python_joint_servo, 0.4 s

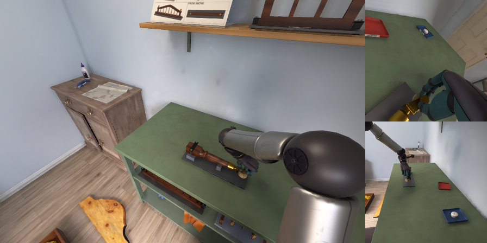R joints -22 34 12 96 -45 71 130, 504 131 88, 0 -1 -100, 26 -97 0, 10, tips 16 34 124, 23 57 125, 6 61 126, -10 40 60, -21 40 54. Torso joints 657. Base. Camera 17 197 704, 68 38 -63, 49 -87 0
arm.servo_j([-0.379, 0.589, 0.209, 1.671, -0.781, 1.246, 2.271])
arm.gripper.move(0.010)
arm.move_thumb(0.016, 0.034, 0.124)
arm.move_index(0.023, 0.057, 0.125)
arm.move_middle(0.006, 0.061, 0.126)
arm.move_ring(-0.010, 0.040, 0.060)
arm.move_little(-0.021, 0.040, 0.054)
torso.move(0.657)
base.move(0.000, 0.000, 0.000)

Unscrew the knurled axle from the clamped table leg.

arm.servo_j([-0.348, 0.503, 0.229, 1.816, -0.924, 1.030, 2.095])
arm.gripper.move(0.000)
arm.move_thumb(0.017, 0.062, 0.112)
arm.move_index(0.021, 0.043, 0.120)
arm.move_middle(0.005, 0.045, 0.119)
arm.move_ring(-0.010, 0.041, 0.057)
arm.move_little(-0.021, 0.041, 0.052)
